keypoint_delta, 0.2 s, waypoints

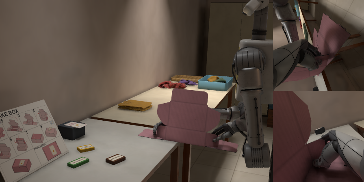R 162 619 1845, -48 46 -74, -88 -30 38, 59, tips 13 16 133, 27 92 136, 6 90 135, -12 93 132. L 446 610 1735, -80 60 9, -17 -8 -98, 0, tips 18 -46 131, 27 -59 134, 6 -60 134, -11 -59 132. Base. Camera 1429, 0 19 98, 100 -2 0

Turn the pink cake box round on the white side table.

R497508501509503495484493509t498488501i497504500m500504500r500502500 L494495492506507509506504509t503470483i494520489m499507496r500505497 B500500500
